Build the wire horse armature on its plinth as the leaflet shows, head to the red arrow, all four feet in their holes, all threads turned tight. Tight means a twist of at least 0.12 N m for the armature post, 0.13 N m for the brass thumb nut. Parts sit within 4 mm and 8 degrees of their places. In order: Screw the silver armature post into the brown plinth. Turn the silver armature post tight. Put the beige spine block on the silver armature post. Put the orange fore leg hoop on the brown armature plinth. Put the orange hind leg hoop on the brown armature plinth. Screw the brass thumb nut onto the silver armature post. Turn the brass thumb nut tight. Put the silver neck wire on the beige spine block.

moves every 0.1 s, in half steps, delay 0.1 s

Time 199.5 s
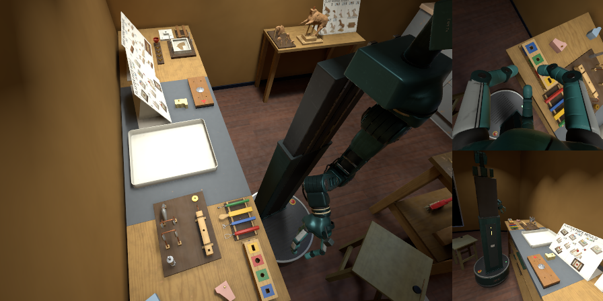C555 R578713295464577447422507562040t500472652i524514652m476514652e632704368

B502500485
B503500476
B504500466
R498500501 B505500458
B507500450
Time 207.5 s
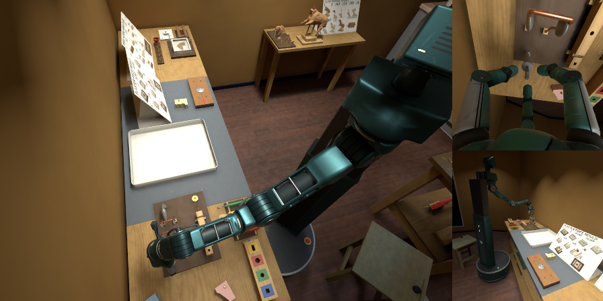C555 R462728289501600500600499495038t500473652i524514652m476514652e539675316

R501554502t500504500i496498500m504498500
R500540500t500504500i496498500m504498500
R500526500t500502499i497498499m503498499
R500512500t500506498i492495497m508495497
Rt500501500i499499500m501499500
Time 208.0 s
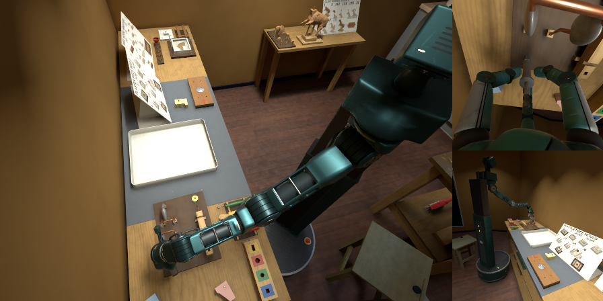C555 R462740289501600500600499495026t500479652i518511652m482511652e539676317

R500502500t500504499i494497498m506497498
Rt500499502i502501502m498501502
Rt500502501i498499501m502499501
Rt500502501
Rt500505500i497498501m503498501
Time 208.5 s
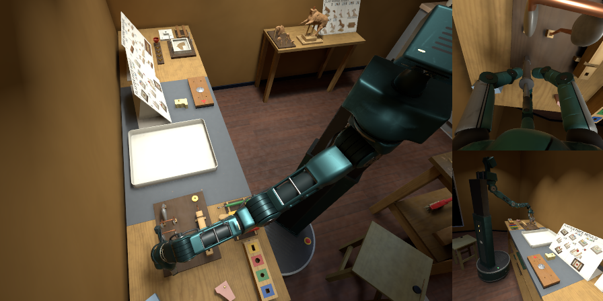C555 R462740289500600500600500495019t500482652i515509652m485509652e539676317

Rt500505500i496498500m504498500
Rt500505500i496498500m504498500
Rt500501499i498499499m502499499
Rt500506497i492495496m508496496
Rt500510494i486492491m514492491
Rt500513493i483490489m516491489
Rm516491490
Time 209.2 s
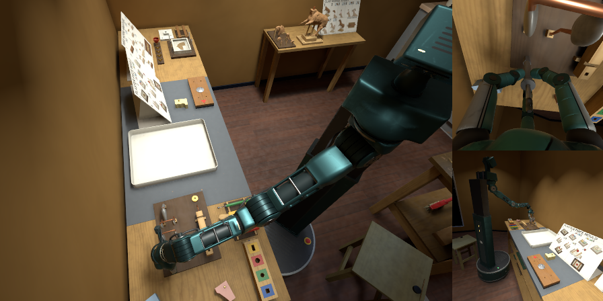C555 R462740289500600500600500495011t500486652i512507653m488507652e539676317

hold
hold
R500490500
R500480500
R502464499500504500500
R503448500500508503500
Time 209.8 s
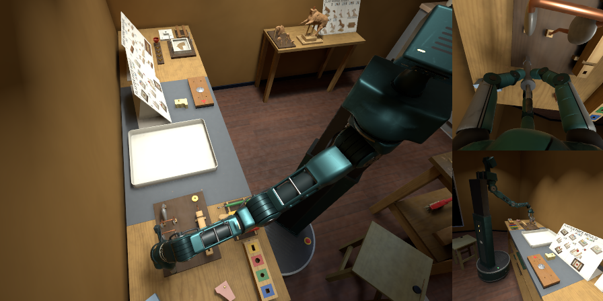C555 R462737290500600500600500495010t500486652i512507652m489507652e539676317

R510432503496522505500
R522422506495538506500
R534416509494550509500
R542412513493558510500
R548418514490560510500
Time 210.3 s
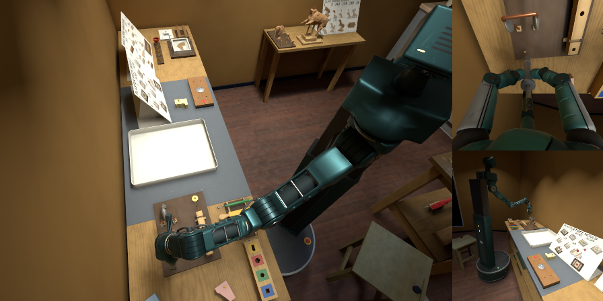C555 R466719291494600497595505469010t500486652i512507652m489507652e543680316

R547426512490556507500
R537446510492544503500
R525464506494528502500
R511484504498514501500
hold
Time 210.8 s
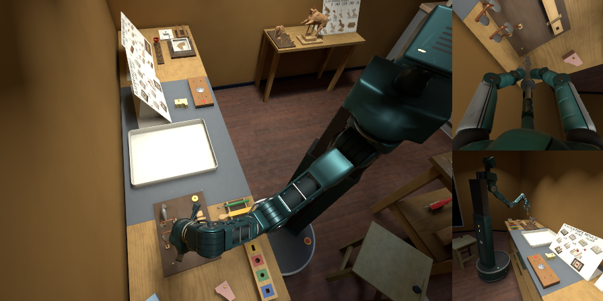C555 R477702293484598493572507430010t500486652i512507652m489507652e546682313

hold
hold
B500500507
B500500519
R503500498 B500500533
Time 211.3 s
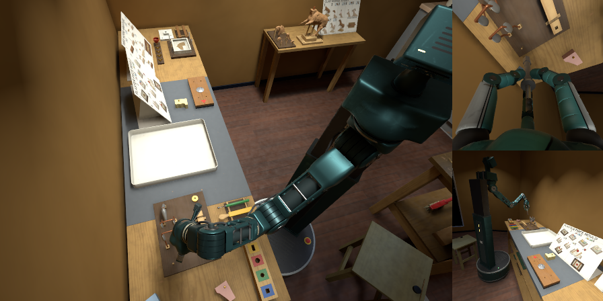C555 R477701293484599494570507429010t500486652i512507652m489507652e546682313

B500500545
R502498496 B500500555
B500500563
R502500499 B500500569
B500500573
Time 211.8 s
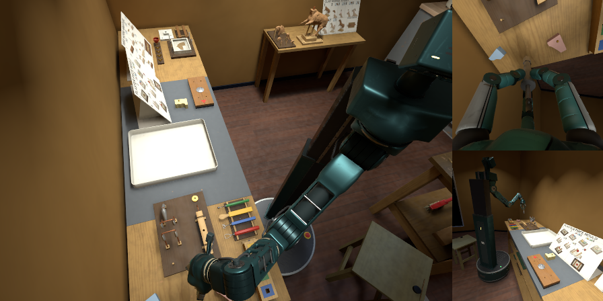C555 R495701266486599491584507445010t500486652i512507652m489507652e556682301

B500500573
B500500572
B500500569
R500498500 B500500562
B500500552
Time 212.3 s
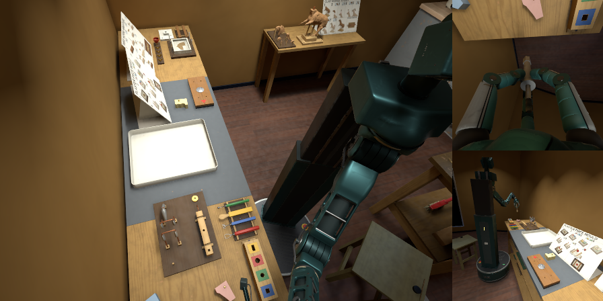C555 R526702237489599487595507470010t500487652i512507652m489507652e576682288

B500500542
B500500530
R497500502 B500500518
B498500506
R497500502 B493500500
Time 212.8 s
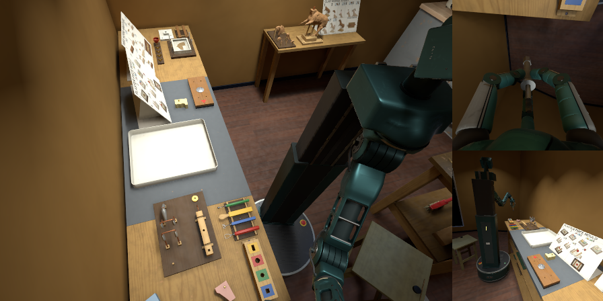C555 R542702227490599486598507482010t500487652i512507652m489507652e587682283

B485500498
B476500499
B468500500
B460500500
B453500500
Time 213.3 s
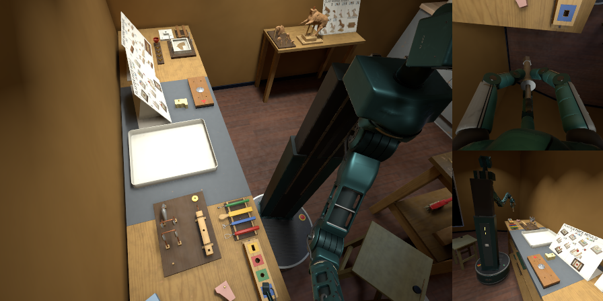C555 R541702240490599486598507482010t500486652i512507652m489507652e587682293

B446500500
B441500500
B437500500
Rm514491491 B435500500
B432500499
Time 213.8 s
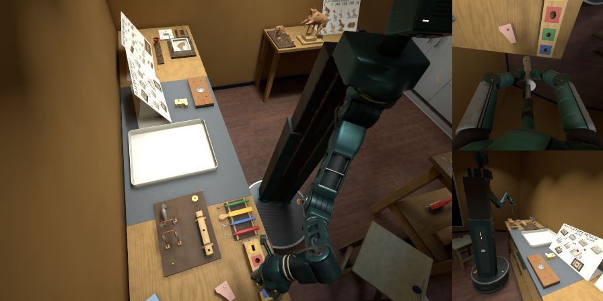C555 R542702272490599486598507482010t500487652i512507652m489507652e588682324

B432500499
B432500499
B434500500
B436500500
B440500500
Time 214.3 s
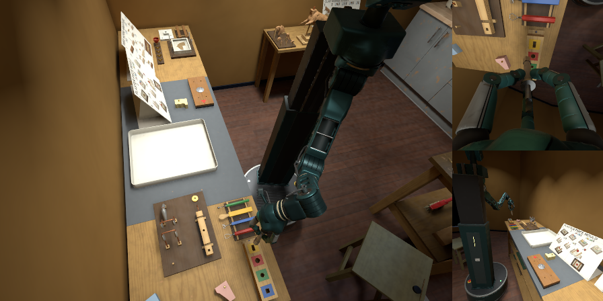C555 R544701309490599486598507482010t500487652i512507652m488507652e589682361

B445500499
B451500499
B458500500
B466500500
B474500500
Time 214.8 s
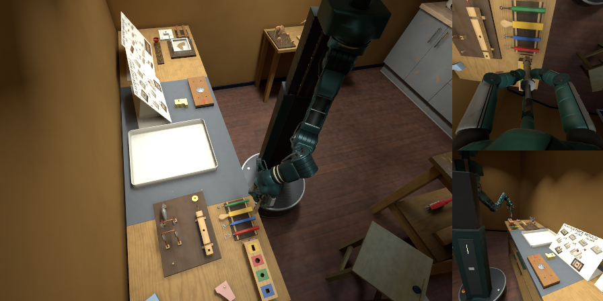C555 R545701337490598486598507481010t500487652i512507652m488507652e590682390

B482500500
B491500500
B498500498
B502500493
B503500487
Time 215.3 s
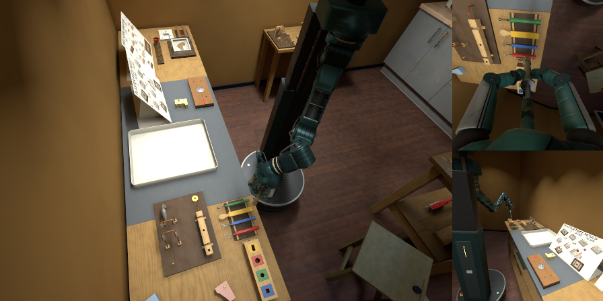C555 R544701344490599486598507481010t500487652i512507652m488507652e590682399

B504500480
B505500474
R498498504 B507500467
B508500462
B508500456
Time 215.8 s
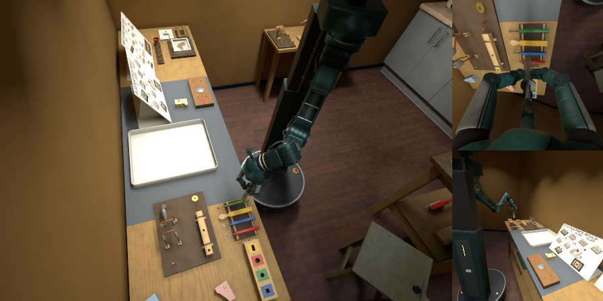C555 R532701349489599487596507472010t500487652i512507652m488507652e584682399

R499500498 B509500451
B511500445
B512499441
R498500501 B512499436
B513499433
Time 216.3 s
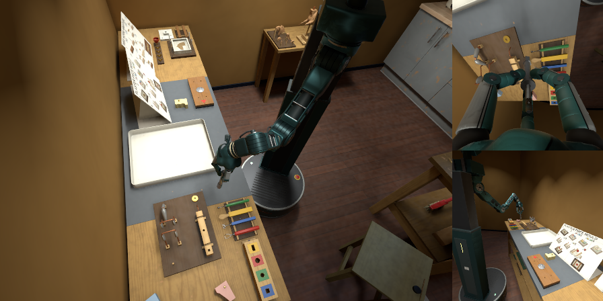C555 R506701364487599489588507453010t500487652i512507652m488507652e568682402

B514499430
B515499426
B515499422
B516499421
B516499419
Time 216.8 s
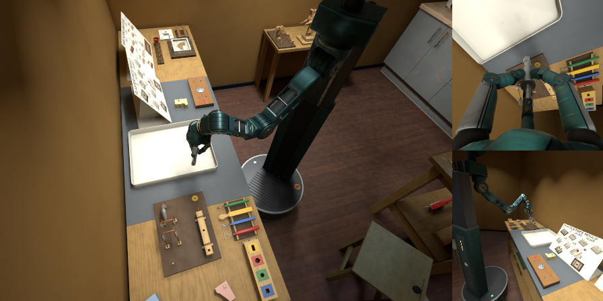C555 R477701392484599494571507430010t500487652i512507652m488507652e548682411

B516499417
B516499416
B517499416
B517499416
B516499416
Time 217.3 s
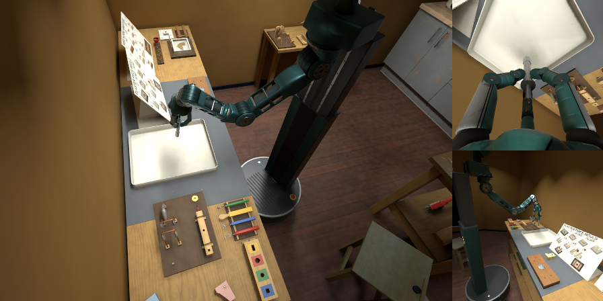C555 R456701431483599499546507411010t500487652i512507652m488507652e529682427

B515499418
Rt500512494i485490490m514491492 B516498419
Ri485490490m514491492 B516499422
Ri485490490m514491492 B515499426
Ri485490490m514491491 B514499428
